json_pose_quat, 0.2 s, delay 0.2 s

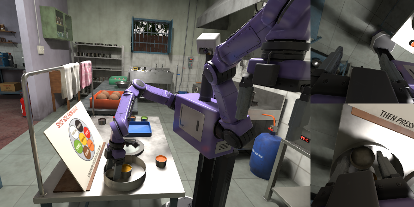R 546 11 50, 15 2 -99, 17 -98 1, 69. L 340 479 453, 0 0 -100, 0 -100 0, 94. Base. Camera 684 663 573, -43 -86 -28, -90 44 6
{"right": {"position": [0.546, 0.011, 0.050], "rotation": [0.004, -0.993, -0.088, -0.076], "gripper": 0.069}, "left": {"position": [0.340, 0.479, 0.453], "rotation": [0.000, -1.000, 0.000, 0.000], "gripper": 0.094}, "base": [0.000, 0.000, 0.000]}

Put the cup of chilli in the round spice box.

{"right": {"position": [0.547, 0.011, 0.074]}}
